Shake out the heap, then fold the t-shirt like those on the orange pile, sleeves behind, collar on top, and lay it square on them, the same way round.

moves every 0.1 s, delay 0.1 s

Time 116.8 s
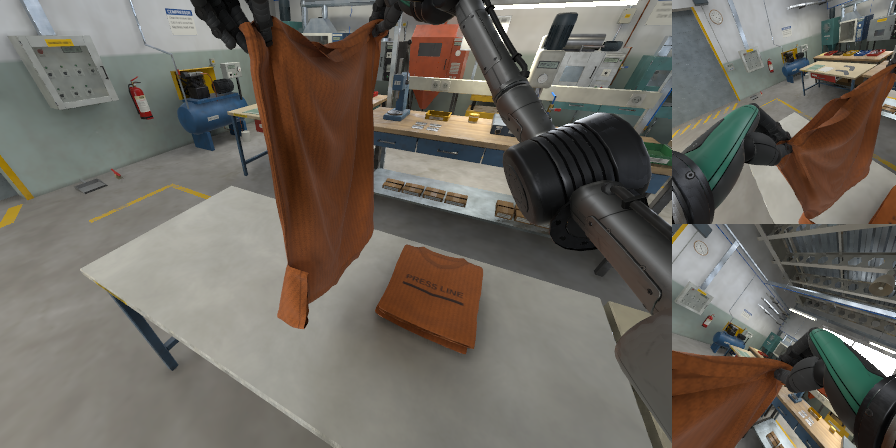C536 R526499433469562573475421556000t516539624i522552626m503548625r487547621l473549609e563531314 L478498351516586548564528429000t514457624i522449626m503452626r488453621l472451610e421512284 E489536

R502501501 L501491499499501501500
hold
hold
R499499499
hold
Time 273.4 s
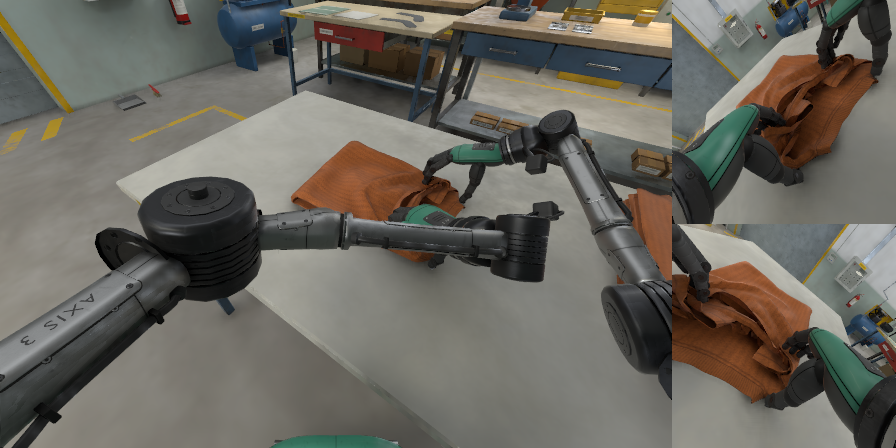C548 R567601370479598505416479551080t514499625i521594625m504594625r487595622l472595607e592570277 L540601330496597522548521415080t515501624i521406625m504406625r487405622l473406607e471550292 E500536

Rt501503500i500495500m500495500r500495500l500496502 Lt500494500i500505500m500505500r500504500l499505502
Lt500492501e500505499
Ri500495500r500495500 Li500505500m500505500r500504500l500505501
Rt500504500i500495500m500495500r500495500l500495501 Lt500492501i500505500m500505500r500504500l500504500
Ri500495500m500495500r500495500l500493501 Li500505500m500505500r500504500l500504500
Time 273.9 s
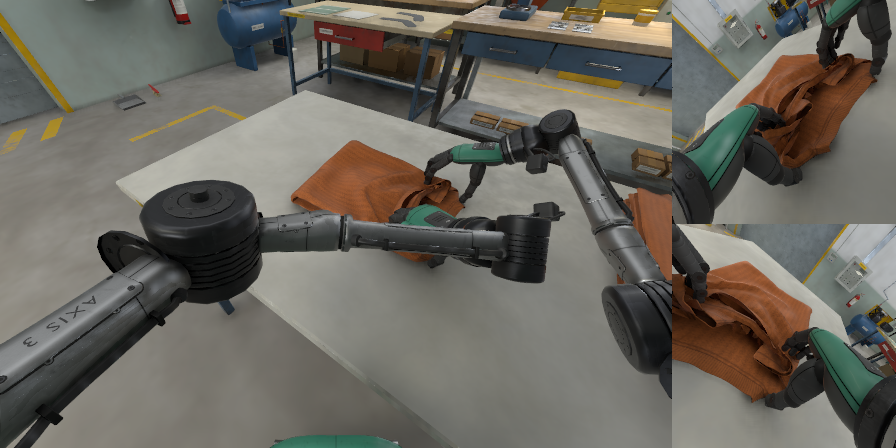C548 R567601370479598505416479551074t515500624i521589625m504590625r487589622l472591608e592570277 L540601330495597522548521415071t515497624i521411625m504411625r488409622l473412609e471551291 E500536

Rt500505500i500495500m500495500r500495500 Li500505500m500505500r500504500l500505500
Rt500506500i500495500m500495500r500495500l500495500 Lt500495500i500505500m500505500r500504500l500505500
Ri500495500m500495500r500495500l500496500 Li500505500m500505500r500505500l500505500
Rt501507500i500495500m500495500r500495500l500496500 Lt500495500i500505500m500505500r500505500l500505500
Rt500507500i500495500m500495500r500495500l500496500 Lt500495500i500505500m500505500r500505500l500505500
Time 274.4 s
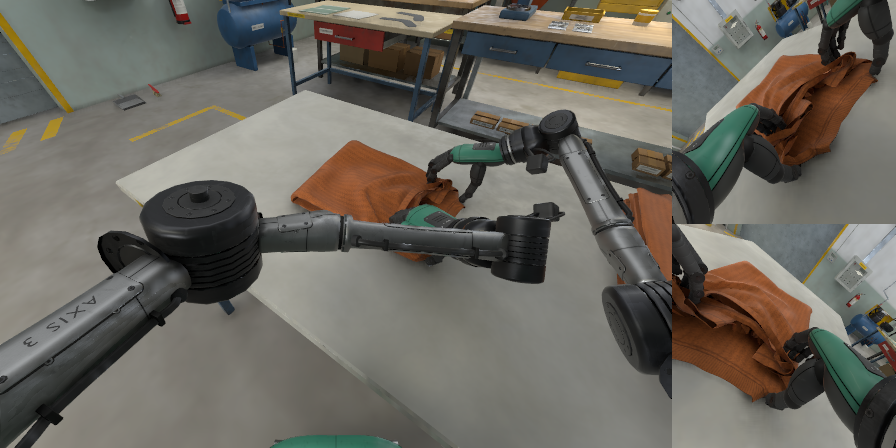C548 R567601370479598505416479551064t515502624i521581625m504582626r487582622l473582609e592571277 L540601330495597522548522415058t515492624i521419625m504419625r488415622l472420609e471551291 E500536

Rt500507500i500495500m500495500r500495500l500496500 Lt500495500i500505500m500505500r500505500l500505500
Rt500508501i500495500m500495500r500495500l500496500 Lt500495500i500505500m500505500r500505500l500505500
Rt500507501i500495500m500495500r500495500l500496500 Lt500495500i500505500m500505500r500505500l500505500
Rt500507500i500495500m500494500r500495500l500496500 Lt500495500i500505500m500505500r500505500l500505500
Rt500506500i500495500m500494500r500495500l500495500 Lt500495500i500505500m500505500r500505500l500505500
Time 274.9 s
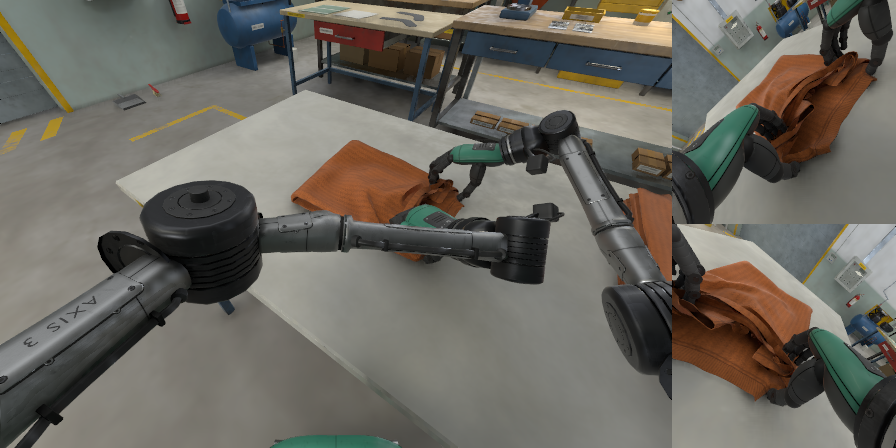C548 R567601370478598505416479551049t515510625i521574625m504574626r488575622l472576609e592571277 L540601330495597523548522415046t515487624i521426626m504426626r488423622l472428609e471551291 E500536

Rt500506500i500495500m500494500r500495500l500495500 Lt500495500i500505500m500506500r500506500l500505500
Rt500506500i500495500m500494500r500495500l500495500 Lt500495500i500506500m500506500r500506500l500505500
R500503500t500506500i500495500m500494500r500495500l500495500 Lt500495500i500506500m500506500r500506500l500505500
Rt500506500i500495500m500494500r500495500l500495500 Lt500495500i500506500m500506500r500506500l500505500
Rt500506500i500495500m500494499r500495500l500495500 Lt500495500i500506500m500506500r500506500l500505500
